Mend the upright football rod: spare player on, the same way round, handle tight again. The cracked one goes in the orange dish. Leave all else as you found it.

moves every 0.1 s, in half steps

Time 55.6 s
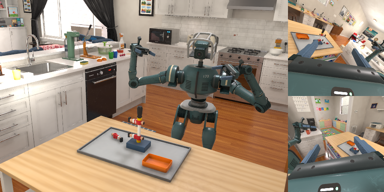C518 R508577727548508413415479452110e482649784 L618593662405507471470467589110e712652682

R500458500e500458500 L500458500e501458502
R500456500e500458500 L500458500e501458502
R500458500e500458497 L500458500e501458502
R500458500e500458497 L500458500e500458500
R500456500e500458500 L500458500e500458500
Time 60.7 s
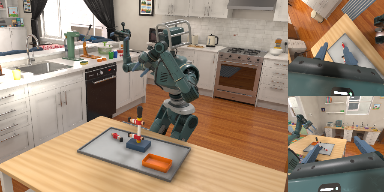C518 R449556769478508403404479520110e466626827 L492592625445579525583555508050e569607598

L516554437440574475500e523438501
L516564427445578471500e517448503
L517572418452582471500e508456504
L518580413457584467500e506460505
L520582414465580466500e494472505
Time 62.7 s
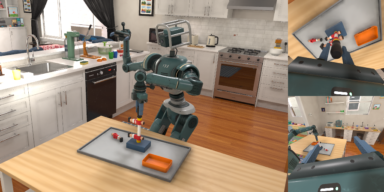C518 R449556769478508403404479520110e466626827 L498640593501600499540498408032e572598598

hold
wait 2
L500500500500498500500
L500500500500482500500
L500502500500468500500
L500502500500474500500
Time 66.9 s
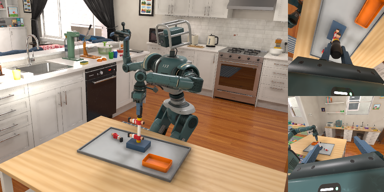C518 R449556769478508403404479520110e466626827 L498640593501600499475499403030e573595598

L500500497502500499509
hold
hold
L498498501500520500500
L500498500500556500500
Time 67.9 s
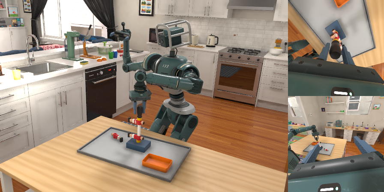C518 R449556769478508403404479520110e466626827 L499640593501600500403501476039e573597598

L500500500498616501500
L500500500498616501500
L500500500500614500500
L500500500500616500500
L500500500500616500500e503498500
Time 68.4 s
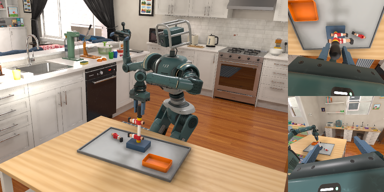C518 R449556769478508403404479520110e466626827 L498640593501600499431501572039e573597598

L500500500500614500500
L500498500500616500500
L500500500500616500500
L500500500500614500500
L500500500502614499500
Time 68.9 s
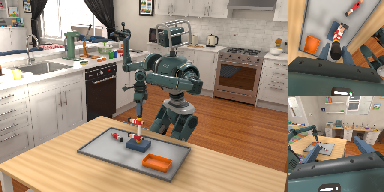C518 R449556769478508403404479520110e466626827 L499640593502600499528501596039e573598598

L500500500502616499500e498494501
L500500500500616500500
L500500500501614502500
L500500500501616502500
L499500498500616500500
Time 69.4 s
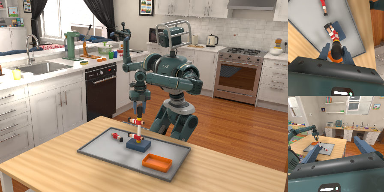C518 R449556769478508403404479520110e466626827 L498640593501600499597499523039e573598598

L500500500500616500500
L500500500500614500500
L502500499500600500500e500496500
L500500500500580500500
L500500500500552500487
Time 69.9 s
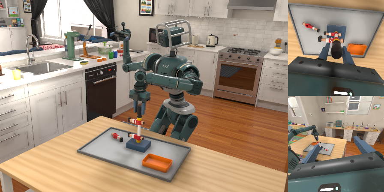C518 R449556769478508403404479520110e466626827 L498640593501600499582498443039e573598598

L500500500500524500500
L500500500
hold
L498500501500480500500
L498500501500444500495
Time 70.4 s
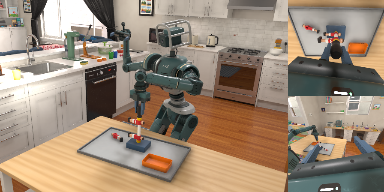C518 R449556769478508403404479520110e466626827 L499640593501600499582498443030e573598598

L498500501500412500500
L497500502500394500500
L497500502500384500500
L497500502500382500500e496492501
L496500501500382500500
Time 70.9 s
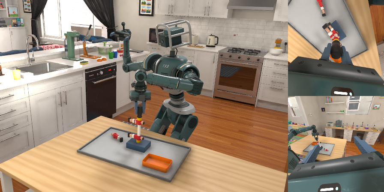C518 R449556769478508403404479520110e466626827 L499640593501600499597499525030e573598598

L496500501500382500500
L496500501500384500500
L494500502500382500500
L494500502500382500500
L494500502500382500500e496492501
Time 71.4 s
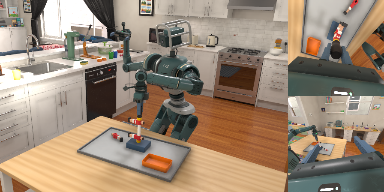C518 R449556769478508403404479520110e466626827 L499640593501600499526500596030e573598598

L494500499500382500500
L494500499500384500500
L494500499500384500500
L494500499500382500500
L494500499500380500500e496492501
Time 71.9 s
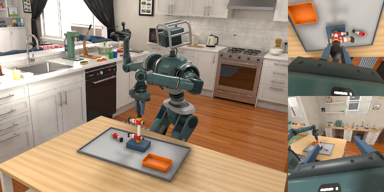C518 R449556769478508403404479520110e466626827 L499640594501600499422501563030e573597598

L494500499500382500500
L494500499500382500500
L496500498500382500500
L496500498500382500500
L496500498500382500500
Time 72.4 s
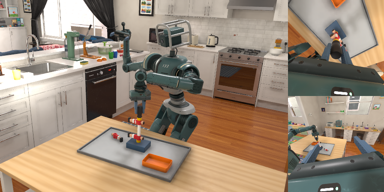C518 R449556769478508403404479520110e466626827 L499640594501600499407501464030e573596598

L496500498500382500500e498492501
L496500498500382500500
L497500500500394500500
L497500500500416500500
L497500500500446500500
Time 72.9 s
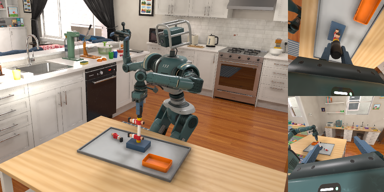C518 R449556769478508403404479520110e466626827 L499640593501600499468499405030e573595598

L497500500500474500500
hold
hold
L497500500500498500510
L497500500500498500508
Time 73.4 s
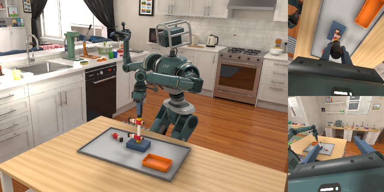C518 R449556769478508403404479520110e466626827 L499640593501600499475499403035e573596598

hold
L500500500
L502500499500506500500
L502500499500538500500
L500500500500572500500
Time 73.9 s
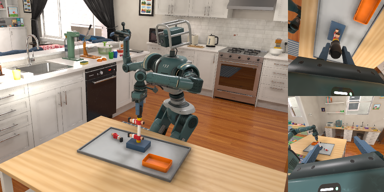C518 R449556769478508403404479520110e466626827 L498640593501600499458500409038e573596598

L501500502500596500500
L501500502500610500500e500498500
L502500499500614500500
L500500500500614500500
L500500500500616500500
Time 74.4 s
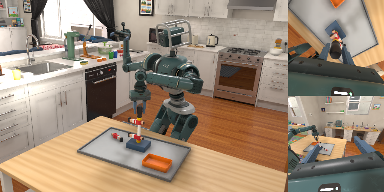C518 R449556769478508403404479520110e466626827 L499640593501600499401501486038e573596598

L500500500500616500500
L500500500500614500500e503496500
L500500500500616500500
L500500500500616500500
L500500500500616500500
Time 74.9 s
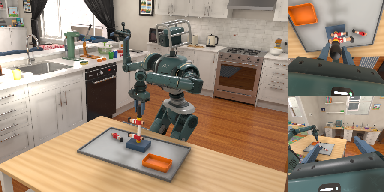C518 R449556769478508403404479520110e466626826 L499640593502600499439502579038e573596598

L500500500500616500500
L500500500500616500500
L500500500500616500500
L500500500500616500500e503496500
L500500500500614500500
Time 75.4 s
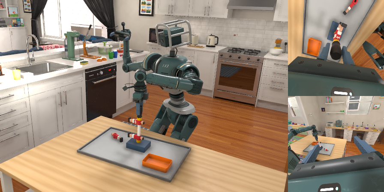C518 R449556769478508403404479520110e466626826 L499640593501600499539501592038e573597598

L500500500500614500500
L500500500502614499500
L500500500502616499500
L500500500500616500500
L500500500500614500500e503498500
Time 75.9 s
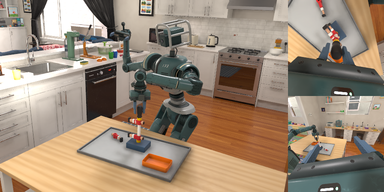C518 R449556769478508403404479520110e466626826 L499640593502600499599499513038e572598598

L500500500500616500500
L500500500500612500500
L500500500500592500500
L502500499500566500488
L500500500500536500500
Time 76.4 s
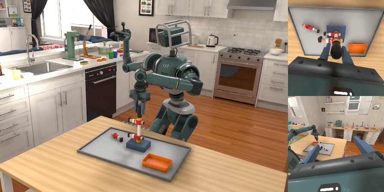C518 R449556769478508403404479520110e466626827 L499640593501600499578498437031e573598598

L500500500
hold
L498500501500494500500
L498500501500462500494
L498500501500426500500
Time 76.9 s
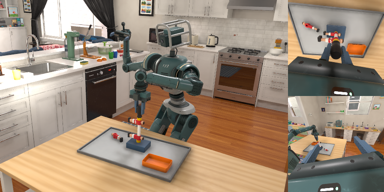C518 R449556769478508403404479520110e466626827 L499640593501600499587498450030e573599598

L498500501500402500500e498490501
L498500501500390500500
L498500501500386500500
L498500501500384500500
L497500500500384500500
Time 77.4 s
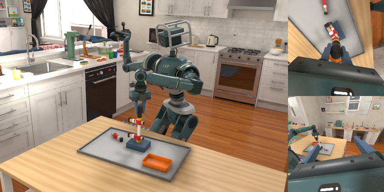C518 R449556769478508403404479520110e466626827 L499640593502600499589499546030e573598598

L497500500500384500500
L497500500500384500500
L497500500500382500500e498490501
L497500500500384500500
L497500500500384500500
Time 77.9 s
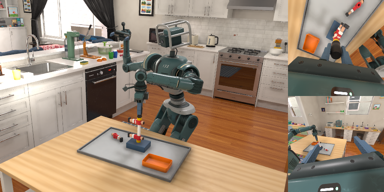C518 R449556769478508403404479520110e466626827 L499640593501600499504500600030e573597598

L497500500500384500500
L497500500500384500500
L497500500500384500500
L497500500500382500500
L497500500500382500500
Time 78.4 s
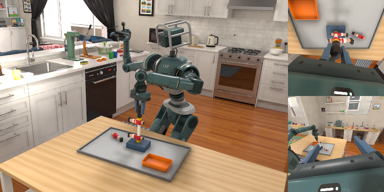C518 R449556769478508403404479520110e466626827 L499640594501600499416501554030e573597598

L497500500499384498500e496492501
L497500500499382498500
L497500500500384500500
L497500500500384500500
L497500500502384499500
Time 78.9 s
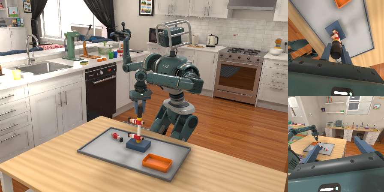C518 R449556769478508403404479520110e466626827 L499639593501600499411500454030e573596598

L497500500502382499500e498492501
L497500500502388499500
L497500500500406497500
L497500500502432499500
L498500501500462500500
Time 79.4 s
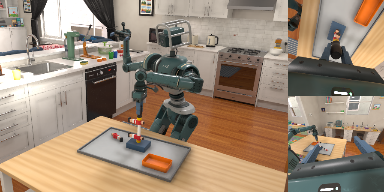C518 R449556769478508403404479520110e466626827 L499639593501600499472499404030e573595598

hold
hold
hold
L497500500500498500510
L497500500500498500508
hold
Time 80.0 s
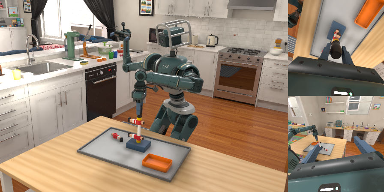C518 R449556769478508403404479520110e466626827 L499639593501600499476499403038e573595598

L500500500
L503500500502520499500
L502500499502556499500
L500500500500588500500
L500500500500604500500
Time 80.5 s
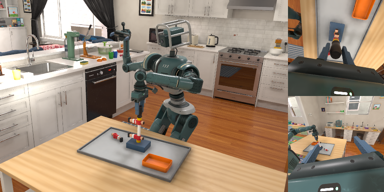C518 R449556769478508403404479520110e466626827 L499639593502600499443500418038e573596598

L502500499500612500500e503498500
L502500499500614500500
L500498500501616502500
L500500500501616502500
L500500500500614500500
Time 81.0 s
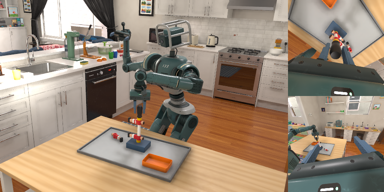C518 R449556769478508403404479520110e466626827 L499639593501600500400501507038e573596598

L500502500500614500500e500498500
L500500500500616500500
L500498500500616500500
L500500500500616500500
L500500500501614502500
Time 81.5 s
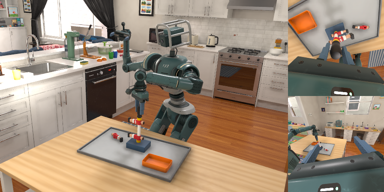C518 R449556769478508403404479520110e466626827 L499639593502600499457502590038e573597598

L500500500501614502500
L500500500500614500500e503498500
L500500500500614500500
L500500500500616500500
L500502500500616500500
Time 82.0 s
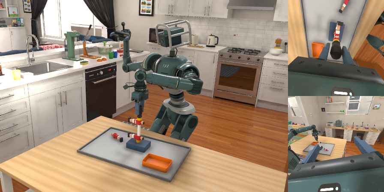C518 R449556769478508403404479520110e466626827 L499639593502600499557500582038e573597598

L500500500500614500500
L500500500500616500500e503496500
L500500500500614500500
L500500500500616500500
L500500500502614499500
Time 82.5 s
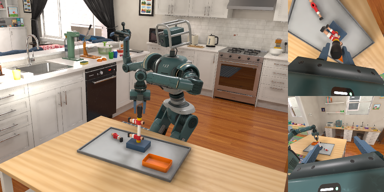C518 R449556769478508403404479520110e466626827 L499639593501600499600499492038e573598598

L500500500502602499500
L500500500500582500500
L500500500500552500488
L500500500500522500500
hold
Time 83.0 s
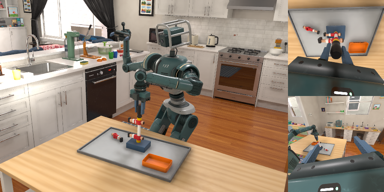C518 R449556769478508403404479520110e466626827 L499639593502600499576498435031e572598598

hold
hold
L500500500500500500495
L500500500500480500500
L500500500500444500500
L500500500500412500500e506492501
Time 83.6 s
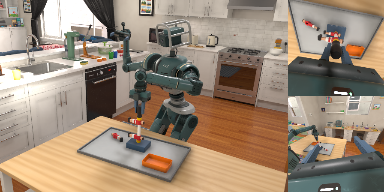C518 R449556769478508403404479520110e466626827 L499639593502600499591498458030e572599598

L500500500500396500500
L500500500500388500500
L498500501500386500500
L498500501500384500500
L498500501500386500500
